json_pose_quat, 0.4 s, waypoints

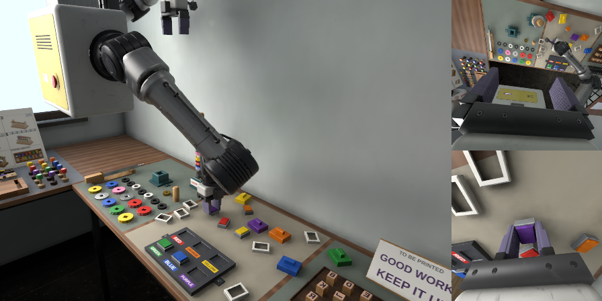R 301 -251 30, 1 0 -100, 100 -4 1, 31. L 340 1 638, 0 0 -100, 0 -100 0, 94. Base. Camera -303 -949 583, 65 68 -34, 73 -69 2
{"right": {"position": [0.301, -0.251, 0.030], "rotation": [0.002, 0.722, 0.692, 0.002], "gripper": 0.031}, "left": {"position": [0.340, 0.001, 0.638], "rotation": [0.000, -1.000, 0.000, 0.000], "gripper": 0.094}, "base": [0.000, 0.000, 0.000]}

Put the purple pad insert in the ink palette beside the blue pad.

{"right": {"position": [0.189, -0.352, 0.057], "rotation": [-0.001, 0.715, 0.699, 0.000], "gripper": 0.027}, "left": {"position": [0.340, 0.000, 0.638]}}
